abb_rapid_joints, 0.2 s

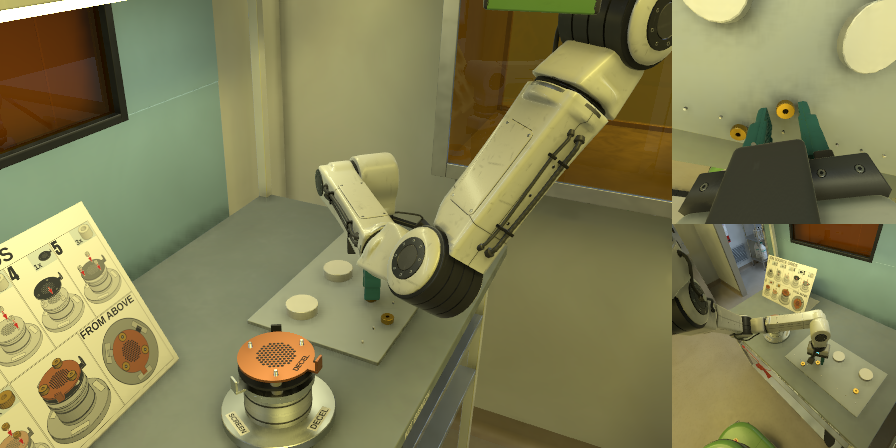R joints -49 37 98 101 -36 -94 -73, 660 -152 40, 0 1 -100, 33 -94 0, 35. Torso joints 551. Base. Camera 397 835 688, 29 -85 -45, -95 -32 0
MoveAbsJ [-48.9,36.7,98.1,101.2,-36.2,-94.4,-73.4], vmax, fine, tool0;
g_MoveTo 34.5;
Set_torso [550.6];
Set_base [0.0,0.0,0.0];

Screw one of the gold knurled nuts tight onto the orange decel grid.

MoveAbsJ [-49.0,36.4,98.5,100.3,-35.8,-93.3,-72.8], vmax, fine, tool0;
Set_base [0.0,-0.1,0.0];
